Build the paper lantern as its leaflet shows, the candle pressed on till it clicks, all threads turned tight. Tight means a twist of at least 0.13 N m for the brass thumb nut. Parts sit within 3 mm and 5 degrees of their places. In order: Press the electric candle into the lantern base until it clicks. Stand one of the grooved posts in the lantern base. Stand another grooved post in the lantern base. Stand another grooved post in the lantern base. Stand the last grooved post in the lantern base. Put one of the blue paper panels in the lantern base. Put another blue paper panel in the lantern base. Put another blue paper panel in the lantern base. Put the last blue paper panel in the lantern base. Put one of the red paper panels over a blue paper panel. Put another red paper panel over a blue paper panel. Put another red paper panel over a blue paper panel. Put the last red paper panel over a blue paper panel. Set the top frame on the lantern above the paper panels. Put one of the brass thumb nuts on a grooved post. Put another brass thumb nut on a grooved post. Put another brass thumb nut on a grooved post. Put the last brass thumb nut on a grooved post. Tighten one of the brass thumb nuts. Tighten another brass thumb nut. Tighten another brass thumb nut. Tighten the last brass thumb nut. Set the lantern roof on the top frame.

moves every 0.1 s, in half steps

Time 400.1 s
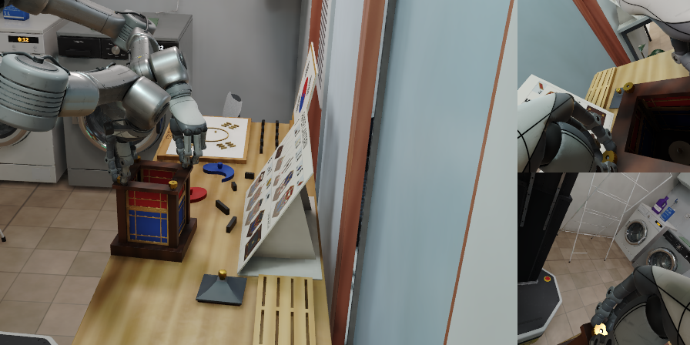C524 R430658596500600499442501582008t517539633i526563635m506562634r489545562e414580501 L464658623500600501443500582007t517461634i527435635m506441634r489456565e417605725

R498502498502562498500t502526489i497488495r500501498 L496500498500560500500t502473489m501506497r500499497
R498502498502560500500t502525489m499489495r500501499 L496500498498560502500t502475490m501504498
R498500500502544500500t502524490i496489496 L494500498498544502500t502475490i498516495m500502499r500499498
R500500502502522498500t502524490i496490496 Lt501477490i498516494m500501499
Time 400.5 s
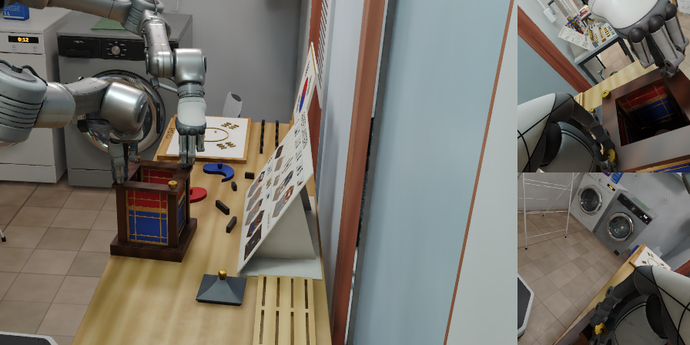C524 R430658595499600499484501599008t517539633i527562634m507565635r489546560e407581494 L464658623501600500485500599006t517460634i525432636m506444633r489455561e423592725

Rt502524490m499486494 Lt501478491r499498499
R504500502t502525490 Lt501480492i497519493m501500500
Rt502524490i498492497 Lt500481493i497518494
R504500502t501512496i499496499m500493497 L492500494t500491497i499509497m501500500
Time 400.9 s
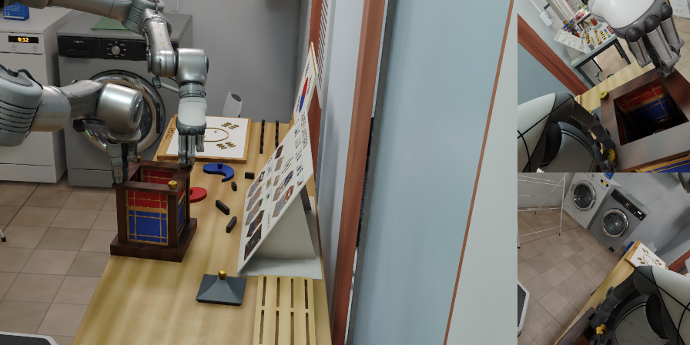C524 R429658595499600500487500599008t517539633i526561634m506565635r489546560e406582493 L464658623500600500486500599006t517460634i526432636m506444633r489453560e423592724

R502500502500500498500t500499500i500501500m501500500 L490500494t500499500i500499500m499500500r501501500
R500500502 Lt500500499m500499500
Rm500501500 L488500497t500500499m500498500
R500498500500496500500t500501500i499500500m500501500 L490498496502496500500i500499500
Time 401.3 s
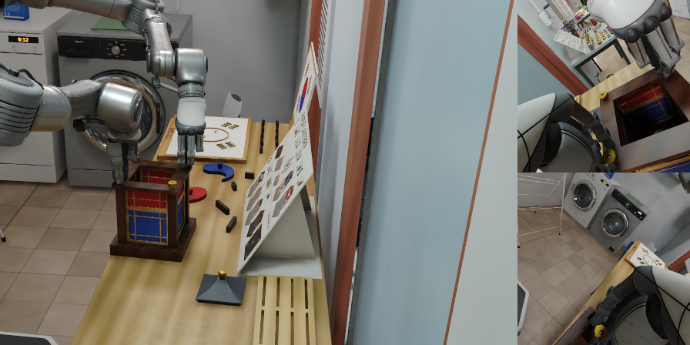C524 R429658596500600500486500599013t516535634i526563635m506566635r489546560e406582493 L464658623500600500486500599009t516463634i526431636m506444633r489454560e423592724

R500494500500490500500t500500499i500501500m500502500 L492494496500490500500t500500499i500498500m500496500
R500496500500472498500t499496499i500505499m500505500r500499501 L494494496500474500500t499504500i500495500m500491501r500500501
R500500500500452500500t499495499i500506499m500504500r500498505 L494498498500452500500t499505500m500487501r500502505
R500500500498438500500t499496500i499506500r500497507 L496502498500438500500t499505501i500498500m501489502r500503507
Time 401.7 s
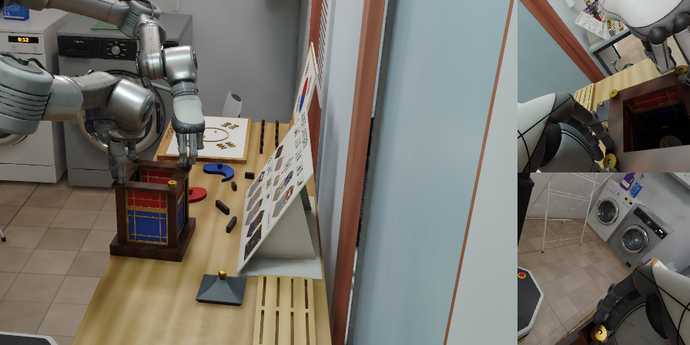C524 R430657595500600500461500592022t516531633i526569634m506570635r489545563e410579496 L463657622500600500461500592023t516468634i526427636m506432634r490456563e420597726

R500498502498432500500t500498501i499503501r500498507 L498502500500432500500i500502499m501495501r500502507
R498502502500430502500r500500506 L498504500500428498500t500501500m501499501r500500506
R498506502500430502500r500500504 L496506498500428498500i500502500
R498506502498448502500 L496506498500448498500
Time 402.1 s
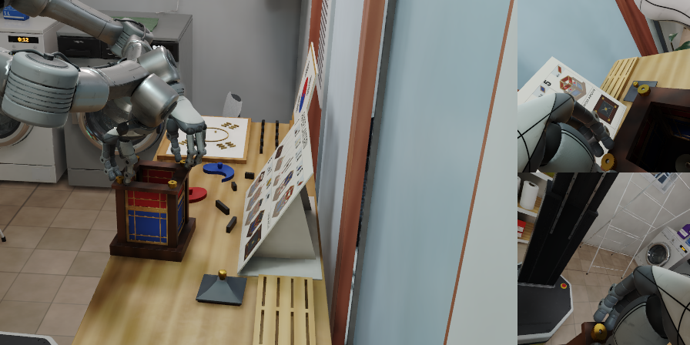C524 R430658596500600501421500562024t515530634i525571635m506571635r489543571e417580507 L463657622499600500421500562025t515470634i526429635m507429635r490456571e415612722

R498502500498476502500e517496527 L498504500502476498500
hold
L498500500500498498500
hold
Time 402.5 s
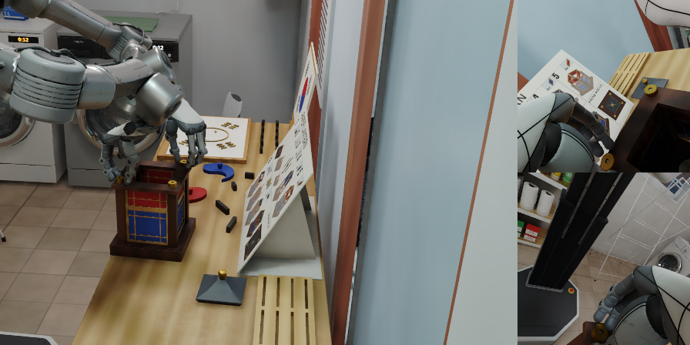C524 R430658596500600500418500557024t515530634i525571635m506571635r489543571e419579510 L463658622500600500418500557025t515470634i526429636m507429635r490456571e414615721

Ri500501500 Lt500501500i500501500
R498502502t501504500i500497500m500497500 L498502500t500497500i500505500m500504500
R498502502500500498500t501507500i500494500m500493500 L496504500t501496500i500506500m500505500
Rt501504500i500490500m500495500 L496502500502502500500i500506499m500505500
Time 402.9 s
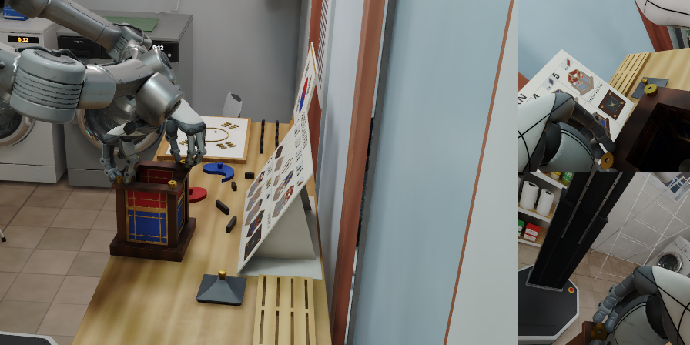C524 R430658596500600500418500557016t516535634i525567635m506566635r489543571e419579510 L463658622500600500418500557017t516467634i526434636m507433635r490456571e413615721

Rt501504500i500496500m500495500 Lt501497500i500506499m500505500
R498502500500502500500t500500499i500501500m501500500 Lt500497500i500505500m500505500
Rt502517495i499494498m500493497r500500499 Lt500497500i500499500m500505500
Rt503530487i498486494m499487493r500500497 L498502500t500499500i499501500m500501500
